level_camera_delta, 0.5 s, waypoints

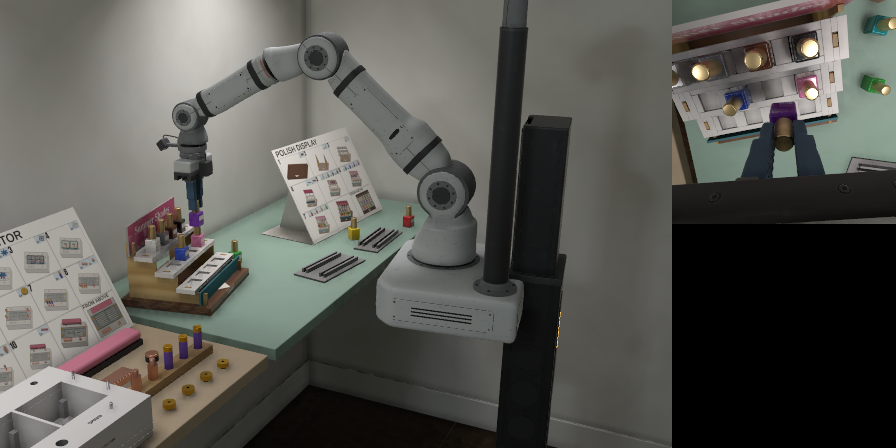R -345 589 1947, 1 100 0, 34 -1 94, 17. Camera 807, 0 31 95, 100 -1 0

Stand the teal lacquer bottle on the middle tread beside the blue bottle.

R484557490499487501494
